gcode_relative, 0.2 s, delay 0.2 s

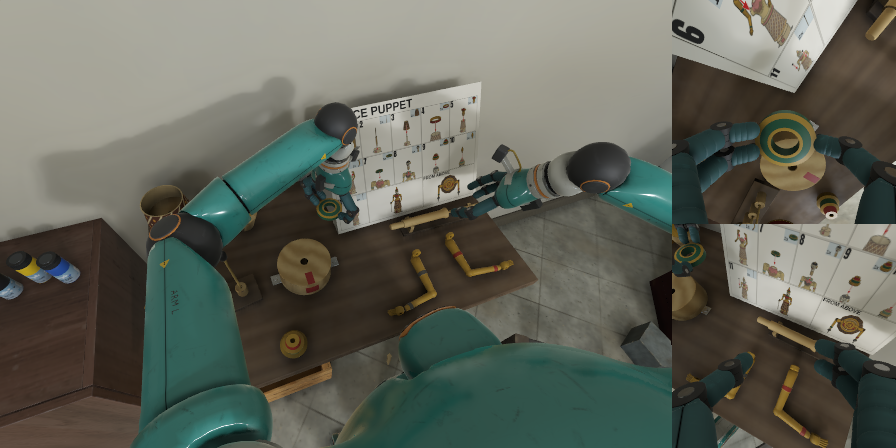R 448 -193 190, 46 34 -82, 60 -80 1, 64, tips 0 -41 146, 12 39 147, -12 39 147. L 521 87 127, 2 3 -100, -77 -63 -4, 49, tips 0 36 133, 12 -30 131, -12 -30 131. Base. Camera 87 169 709, 55 -13 -82, -18 -98 3

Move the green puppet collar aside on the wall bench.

T1 G91 G1 X0.0 Y0.0 Z0.0 A0.0 B0.0 C0.0 S63.4
T2 G91 G1 X-17.0 Y-31.5 Z-30.4 A0.5 B-0.4 C-0.4 S34.3
